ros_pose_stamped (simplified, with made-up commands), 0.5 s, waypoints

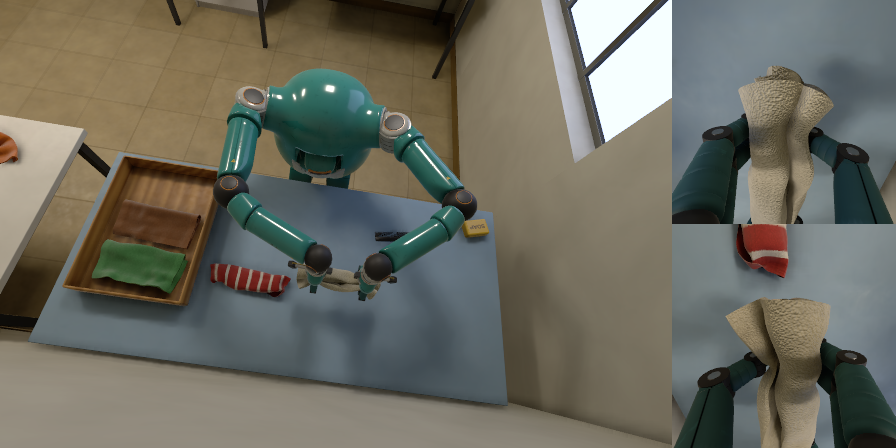R 545 50 121, -1 0 -100, -100 -1 1, 13, tips 0 -16 144, 12 14 145, -12 13 145. L 547 204 122, 1 -1 -100, 100 -1 1, 15, tips 0 16 144, 12 -16 146, -12 -16 146. Base. Camera 761 46 1117, -38 4 -92, -13 99 10
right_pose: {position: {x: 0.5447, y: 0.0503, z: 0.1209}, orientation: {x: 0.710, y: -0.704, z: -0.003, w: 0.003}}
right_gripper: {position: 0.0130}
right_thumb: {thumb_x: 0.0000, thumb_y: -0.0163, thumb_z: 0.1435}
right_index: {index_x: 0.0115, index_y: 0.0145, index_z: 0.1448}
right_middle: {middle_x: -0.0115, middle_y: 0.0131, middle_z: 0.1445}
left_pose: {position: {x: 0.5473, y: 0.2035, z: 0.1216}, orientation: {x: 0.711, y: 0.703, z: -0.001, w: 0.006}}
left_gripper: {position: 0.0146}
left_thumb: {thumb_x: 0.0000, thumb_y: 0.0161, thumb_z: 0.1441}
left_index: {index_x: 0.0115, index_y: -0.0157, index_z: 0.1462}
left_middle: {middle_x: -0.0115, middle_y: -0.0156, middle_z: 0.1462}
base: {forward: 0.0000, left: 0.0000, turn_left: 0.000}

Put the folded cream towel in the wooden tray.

right_pose: {position: {x: 0.5512, y: -0.1363, z: 0.1417}, orientation: {x: 0.710, y: -0.704, z: -0.003, w: 0.003}}
right_gripper: {position: 0.0004}
right_thumb: {thumb_x: 0.0000, thumb_y: -0.0080, thumb_z: 0.1404}
right_index: {index_x: 0.0115, index_y: 0.0081, index_z: 0.1428}
right_middle: {middle_x: -0.0115, middle_y: 0.0084, middle_z: 0.1429}
left_pose: {position: {x: 0.5563, y: 0.0169, z: 0.1432}, orientation: {x: 0.711, y: 0.703, z: -0.001, w: 0.006}}
left_gripper: {position: 0.0011}
left_thumb: {thumb_x: 0.0000, thumb_y: 0.0065, thumb_z: 0.1409}
left_index: {index_x: 0.0115, index_y: -0.0073, index_z: 0.1437}
left_middle: {middle_x: -0.0115, middle_y: -0.0060, middle_z: 0.1430}
base: {forward: 0.0000, left: 0.0001, turn_left: 0.000}
